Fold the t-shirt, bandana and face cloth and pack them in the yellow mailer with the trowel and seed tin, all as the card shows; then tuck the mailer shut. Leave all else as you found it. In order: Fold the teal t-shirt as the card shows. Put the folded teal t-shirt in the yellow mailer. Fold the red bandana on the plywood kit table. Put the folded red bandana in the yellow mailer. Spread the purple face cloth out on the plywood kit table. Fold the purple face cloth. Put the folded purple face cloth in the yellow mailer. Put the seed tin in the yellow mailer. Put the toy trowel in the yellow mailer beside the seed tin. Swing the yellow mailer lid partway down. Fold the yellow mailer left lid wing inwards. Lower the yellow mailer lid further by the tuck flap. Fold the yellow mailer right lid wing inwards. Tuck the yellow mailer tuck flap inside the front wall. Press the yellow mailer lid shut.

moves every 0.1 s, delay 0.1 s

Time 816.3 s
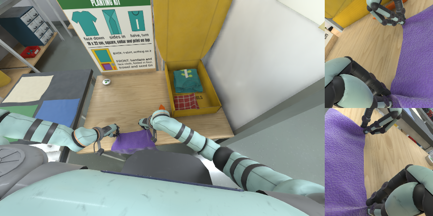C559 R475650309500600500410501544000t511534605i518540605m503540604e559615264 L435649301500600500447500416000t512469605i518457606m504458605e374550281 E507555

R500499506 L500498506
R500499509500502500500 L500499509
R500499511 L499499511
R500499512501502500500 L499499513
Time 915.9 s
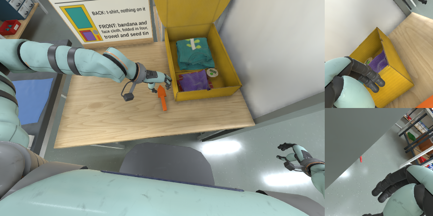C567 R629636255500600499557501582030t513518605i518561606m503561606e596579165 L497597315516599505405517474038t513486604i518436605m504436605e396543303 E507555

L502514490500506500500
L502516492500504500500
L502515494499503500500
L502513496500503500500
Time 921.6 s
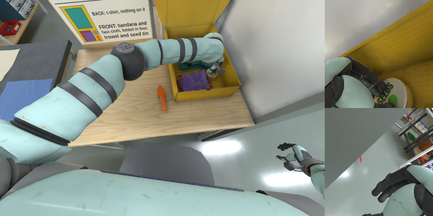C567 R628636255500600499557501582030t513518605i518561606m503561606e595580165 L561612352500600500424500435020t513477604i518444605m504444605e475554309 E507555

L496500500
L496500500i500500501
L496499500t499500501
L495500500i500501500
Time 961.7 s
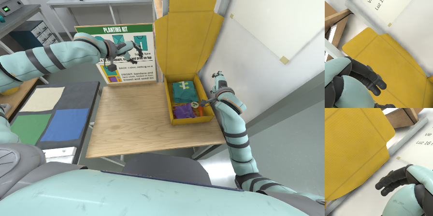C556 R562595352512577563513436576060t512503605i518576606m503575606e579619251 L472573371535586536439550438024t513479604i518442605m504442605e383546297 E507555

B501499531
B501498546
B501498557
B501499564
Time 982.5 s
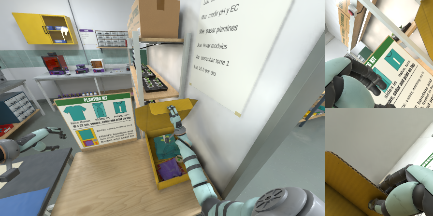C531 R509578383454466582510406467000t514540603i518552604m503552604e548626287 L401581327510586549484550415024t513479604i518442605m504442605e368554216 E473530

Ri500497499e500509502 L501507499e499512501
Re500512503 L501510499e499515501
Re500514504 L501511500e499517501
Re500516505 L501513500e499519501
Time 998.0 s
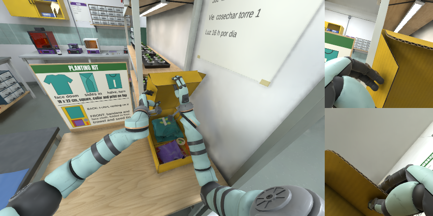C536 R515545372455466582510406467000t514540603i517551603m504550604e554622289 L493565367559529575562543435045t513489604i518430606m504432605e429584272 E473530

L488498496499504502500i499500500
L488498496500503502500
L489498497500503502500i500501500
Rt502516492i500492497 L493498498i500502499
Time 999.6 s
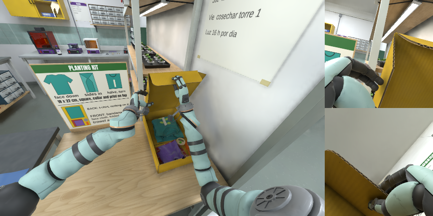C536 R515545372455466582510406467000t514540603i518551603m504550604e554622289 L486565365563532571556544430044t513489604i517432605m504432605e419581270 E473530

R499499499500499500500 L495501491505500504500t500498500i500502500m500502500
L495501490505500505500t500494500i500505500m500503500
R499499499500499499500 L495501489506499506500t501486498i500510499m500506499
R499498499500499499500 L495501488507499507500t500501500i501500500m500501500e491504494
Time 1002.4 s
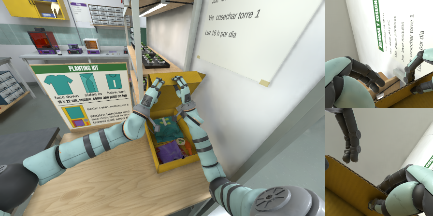C535 R515545372444468576510406468000t514540603i518551603m504550604e563620292 L500547360538501592483598506037t513485604i517436606m504436605e421569275 E473530

L506494512
L506494511
L505495510
L504496508
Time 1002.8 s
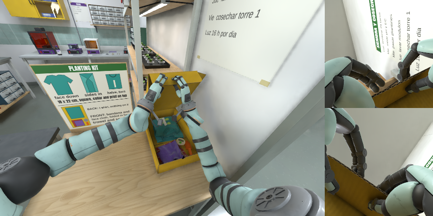C535 R515545372444468576510406468000t514540603i518551603m504550604e563620292 L503546365538501592482598507037t513485604i517436606m504436605e427566278 E473530

L502497504
hold
hold
hold
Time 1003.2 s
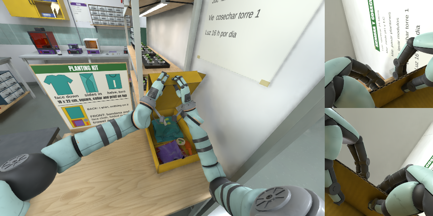C535 R515545372444468576510406468000t514540603i518551603m504550604e563620292 L505545369538501592482598507037t513485604i517436606m504436605e431565279 E473530

hold
Lt500497500i500503499m500502500
Lt500495500i500506499m500505500
Li500505500
Rt503517492m500487494 Lt500496500i500504500m500505500
Lt500497500i500503500m500505500
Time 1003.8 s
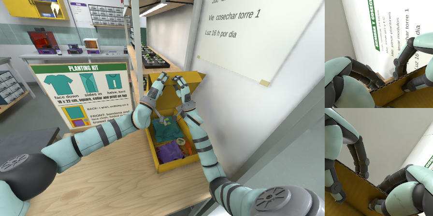C535 R515545372444468576510406468000t514540603i518551603m504550604e563620292 L505545369538501592482598507029t513481604i517440605m504440605e431565279 E473530

Li500504500m499505500
Rm502489494 Lt500497500i500504500m499505500
Lt500497500i500504500m500505500
Lt500497500i500504500m500505500
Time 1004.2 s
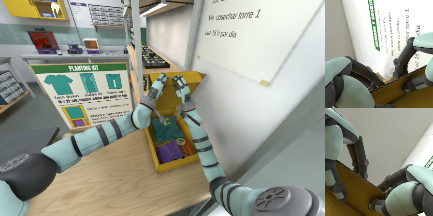C535 R515545372444468576510406468000t513540603i517550603m502550604e563620292 L505545369538501592482598507021t513479604i517445605m503446605e431565279 E473530

Rm500487494 Lt500497500i500504500m500505500
Lt500497500i500504500m500499500
Lt500496500i500504500
Rm502489495 Li500504500m500499499
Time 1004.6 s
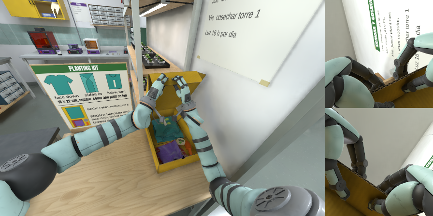C535 R515545372444468576510406468000t513540604i517550603m502550604e563620292 L505545369538501592482598507014t513475604i517449605m503449606e431565279 E473530

Lt500496501i500499500
Li500499500
Rm501488494 Lt500496500
Lt500494500
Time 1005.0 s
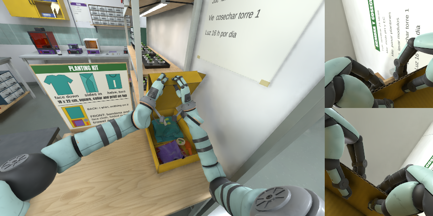C535 R515545372444468576510406468000t514540604i517550603m504550604e563620292 L505545369538501592482598507011t513472605i517449606m503448605e431565279 E473530

Lt500494499
Lt500494500
Lt500493497i500506498m500502499
Lt502484492i499513495m501506498
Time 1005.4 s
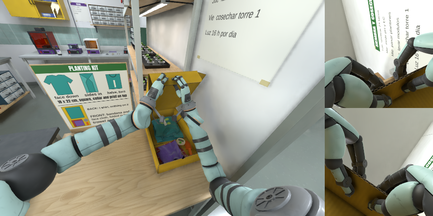C535 R515545372444468576510406468000t514540604i518550603m504550604e563620292 L505545369538501592482598507005t513466605i517449606m503447605e430565279 E473530

Lt503475485i499520491m501510496
Lt504474484i499521490
Lm500509496
hold
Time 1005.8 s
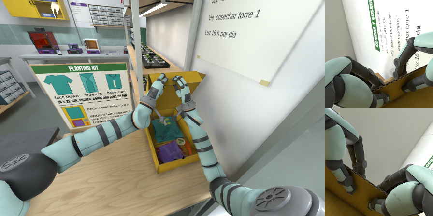C535 R515545372444468576510406468000t514540604i518550603m504550604e563620292 L505545369538501592482598507000t513462603i518452605m504450604e430565279 E473530

hold
Rt501509496i500496498m500493497
Rt500499500i500499500m500499500
Ri500501500m500501500
Rt500498500i500502500m500501500
Rt500498500i500502500m500502500
Rt500497500i500502500m500502500
Rt500486500i500510501m500509500
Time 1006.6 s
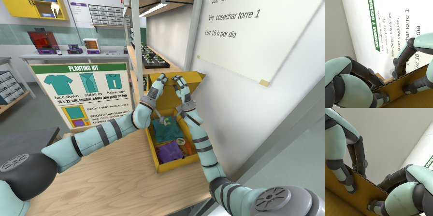C535 R515545372443468576510406468002t514538604i518553604m504552604e563620292 L505545369538500592482598507000t513462603i518452605m504450604e431565279 E473530

Rt499484500i500511501m500510500
Ri500508501m499506500
Rt499493501i500502501m499501501
Ri500499501m499497501
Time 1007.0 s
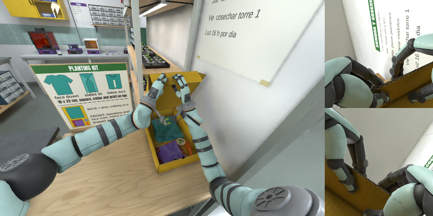C535 R515545372443468576510406468027t513524604i518563605m504562605e563620292 L505544369538500592482598507000t513461603i518451605m504450604e431565279 E473530

Ri500497500
Rt500499500i500496500
Ri500496500
R500499497
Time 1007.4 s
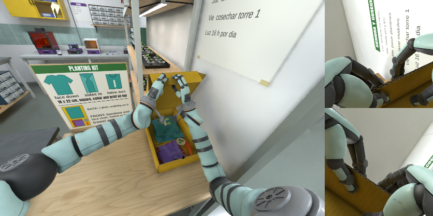C535 R515545372443468576510406468028t512521605i518562605m503559606e563620292 L505544369538500592482598507000t513461603i518451605m504450604e431565279 E473530

R502501493499500499500
R504502490498501499500
R505502488497502500500
R505502487496501500500
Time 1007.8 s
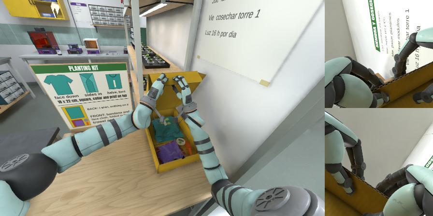C535 R515546371443469577509405469026t512520605i518559605m503559605e564621290 L505544369538500592482598507000t513461603i518451605m504450604e431565279 E473530

R506503487496501499500
R507503487496502499500
R507503488496502500500
R507502491495503499500
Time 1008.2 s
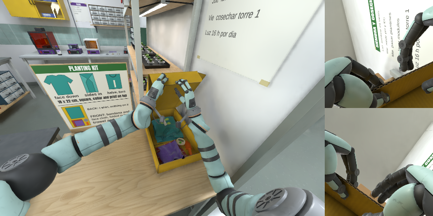C535 R519548365446476580507403476026t512520605i518558605m503559605e568623283 L505544369538500592482598507000t513461603i518451605m504450604e431565279 E473530

R507500494494505498500 Lt504476485m500510495
R507499497493507498500
R508499499493510498500
R510498500493511497500
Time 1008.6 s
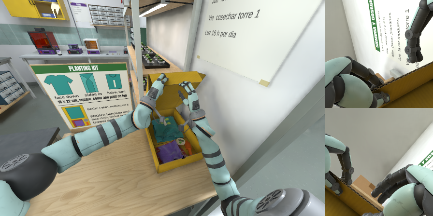C535 R522550363450483585505402483026t512520605i518558605m503559605e570624279 L505544369538500592482598507000t513462603i518452605m503450604e431565279 E473530

R511498500492511497500
R512498501491512497500
R514498502491513496500
R515498502491513496500
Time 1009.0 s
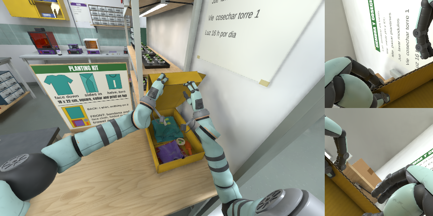C535 R528550364465496593499400495026t512520605i518558605m503559605e571624278 L505544369538500592482598507000t513462603i518452605m503450604e431565279 E473530

R515497503491513496500
R515497503491514496500
R515497503490514497500
R514498504490513497500
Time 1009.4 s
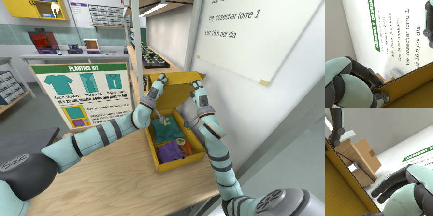C535 R535550366484511598493401510026t512520605i518558605m503559605e571623281 L505544369538500592482598507000t513462603i518452605m503450604e430565279 E473530

R513497504489512497500
R513495504487510498500 Lt503476486
R512492504485507500500
R510489505483504501500
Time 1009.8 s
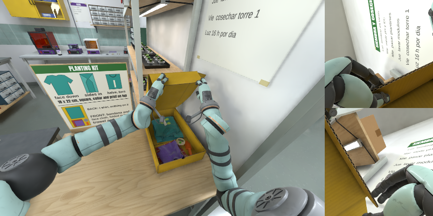C535 R543550368505530595492405531026t512520605i518558605m503559605e568621289 L505544369538500592482598507000t513462603i518452605m503450604e431565279 E473530

R509486506482503502500
R510485507483503502500
R510485507483503501500
R507488505487502501500
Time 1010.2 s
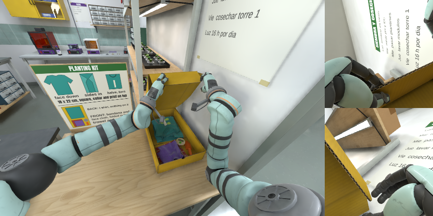C535 R548546371508554584497416554026t512520605i518558605m503559605e559611306 L505544369538500592482598507000t513462603i518452605m503450604e431565279 E473530

R502494501494501500500
hold
hold
hold
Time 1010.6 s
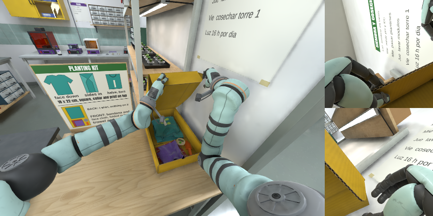C535 R550543372509564577498423564026t512520605i518558605m503559605e554605313 L505544369538500592482598507000t513462603i518452605m503450604e431565279 E473530

hold
hold
R499498499
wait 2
R501497501499500500500
R503495503498500500500e504495506
R505493505498500500500
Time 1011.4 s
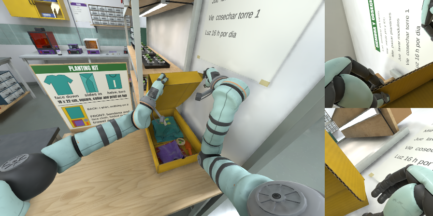C535 R550543373509564576498424564026t512520605i518558605m503559605e553604314 L505544369538500592482598507000t513462603i518452605m503450604e431565279 E473530

R507492506498499500500
R507493508497499499500
R507492510496500499500
R507492512496500499500
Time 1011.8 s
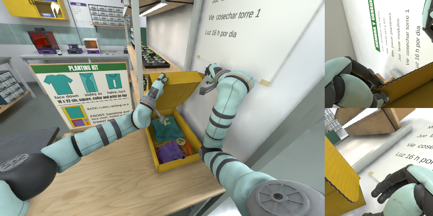C535 R554541377509568573497427568026t512520605i518558605m503559605e555600317 L505544369538500592482598507000t513462603i518452605m503450604e430565279 E473530

R507493513496499499500 Lt503477487i499521490
R506495514496499499500
R504496515496499500500
R503497517497499500500
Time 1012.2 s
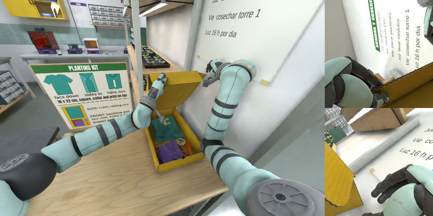C535 R557539383509572568495432573026t512520605i518558605m503559605e555594321 L505544369538500592482598507000t513462603i516452605m503450604e430565279 E473530

R501498519498499500500
R500499519498499501500
R499499519
R498499516499499500500
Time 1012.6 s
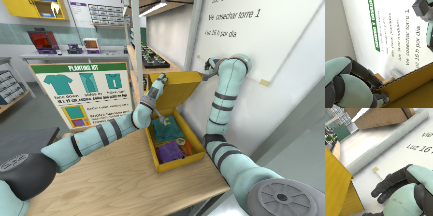C536 R558539392507575565495435576026t512520605i518558605m503559605e557590324 L505544369538500592482598507000t513462603i516452605m503450604e430565279 E473530

R498500513499499500500
R498504510499499501500
R498507507
R498507504
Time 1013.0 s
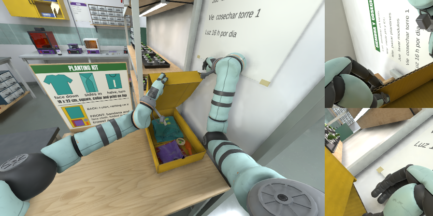C536 R557541398506577564495436577026t512520605i518558605m503559605e558588325 L505544369538500592482598507000t513462603i516452605m503450604e430565279 E473530

R498506502500500501500
hold
R499500499
hold
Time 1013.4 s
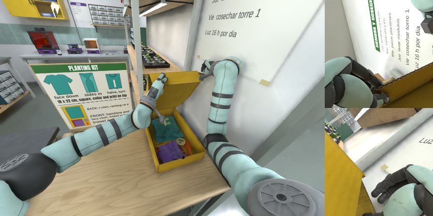C536 R557543399505577564495436577026t512520605i518558605m503559605e559590323 L505544369538500592482598507000t513462603i516452605m503450604e430565279 E473530

hold
R499500500
R499502501499500499500
R498504503498500498500
R498505503498500499500
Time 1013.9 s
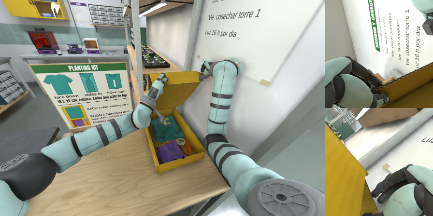C536 R557545400506578563494437578026t512520605i518558605m503559605e559590323 L505544369538500592482598507000t513462603i516452605m503450604e430565279 E473530

R498506503498500499500
R498506503498500498500
R498504503498500499500
R498502502498500499500
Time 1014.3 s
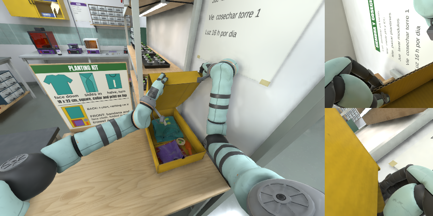C536 R556548402507579560493440580026t512520605i518558605m503559605e559591323 L505544369538500592482598507000t513462603i516452605m503450604e430565279 E473530

R499501500
hold
Lt502477488i500521489m501510495
hold
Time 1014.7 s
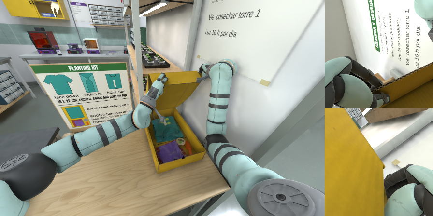C536 R556549402508580559493441581026t512520605i518558605m503559605e559591323 L505544369538500592482598507000t513462603i516452605m503450604e430565279 E473530

Rt500503500i500497500m500497500
Rt500505500i500495500m500494500
Rt500505500i500494500
Rt500505500i500494500m500494500
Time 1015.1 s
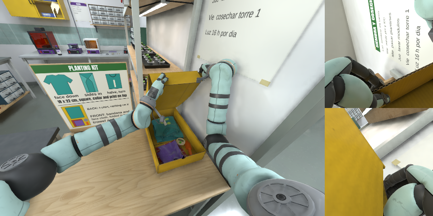C536 R556549402508580559493441581020t512523605i518555606m503555606e559591323 L505544369538500592482598507000t513463603i518453605m503450604e430565279 E473530

Rt500505500i500494500m500494500
Rt500505500i500494500m500494500
Rt500505500i500494500m500494500
R499498499t500505500i500494500m500500499
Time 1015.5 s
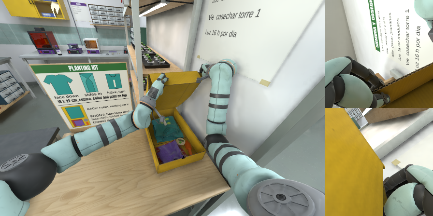C536 R556549402508580559493441581007t513529605i518548606m503549606e559591323 L505544369538500592482598507000t513463603i518453605m503450604e430565279 E473530

Rt500505500i500494500
Rt500505500
Rt500502499m500499500
Rt502513495i499490496m501495499
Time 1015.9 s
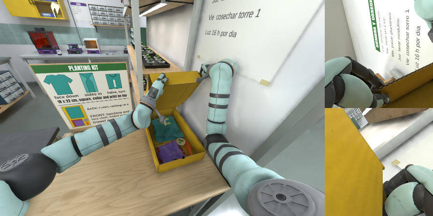C536 R556549403508580559493441581002t512532605i518544606m503549605e559591323 L505544369538500592482598507000t513463603i518453604m503450604e430565279 E473530

Rt503525487i498482491m501491496
Rt505532482i497477488m501489495
Rt505531482m500491495
Ri497477487m500490495
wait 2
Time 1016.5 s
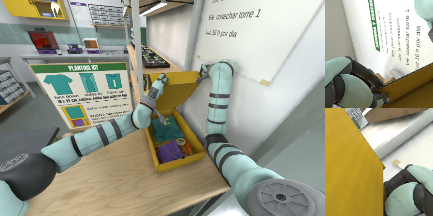C536 R556549403508580559493441581000t512535604i518542606m504546605e559591323 L505544369538500592482598507000t513463603i518453604m503450604e430565279 E473530

Lt503476487i499520490
hold
R500497498
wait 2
R499499495503501501500
R498500493505501503500
R498500492506500504500
R497500492506500504500
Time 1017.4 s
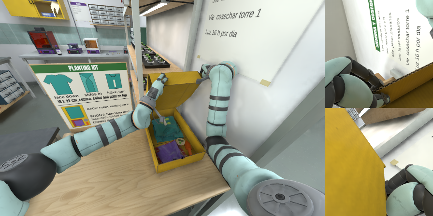C536 R556549402507579561494439579000t512535604i518543606m504546605e560593321 L505544368538500592482598507000t513463603i517453604m503451604e430565278 E473530

R496501493505500504500
R496501493505500505500
R496501493505500505500t507529483i497475486
R496500494505500506500
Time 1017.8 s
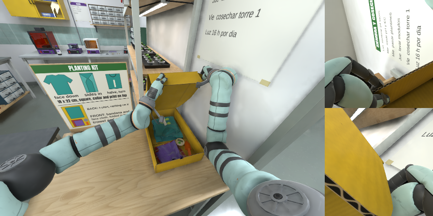C536 R556550399502573568500432573000t511536603i518544606m504547605e560598318 L504544368538500592482598507000t512463603i517453604m503451603e430565278 E473530

R496501493504500507500
R496501493504500508500
R496500493505500509500
R496500493505500510500t510528484i497475487
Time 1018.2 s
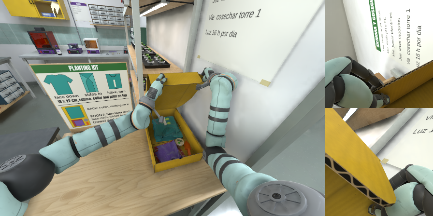C536 R556551398496569572508428569000t510536603i518544606m504547605e559601315 L504544368538500592482598507000t512463603i517453604m503452603e430565278 E473530

R495500492505500511500
R495501492505501512500 Lt505475486i500519490m501508496
R496501492506502513500t509529484 Lt505472483i500518491m501506497
R496501493506502513500
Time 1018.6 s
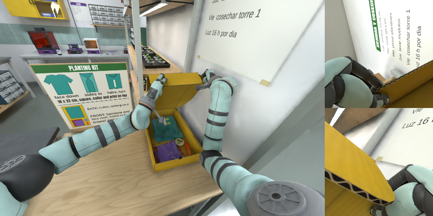C535 R555552396487565575522428566000t507536603i518545606m504546605e555604313 L504544368538500592482598507000t512463603i517454604m503452603e429565278 E473530

R495501493506503514500
R496501493507503515500
R496501493508504516500
R496502493509504516500
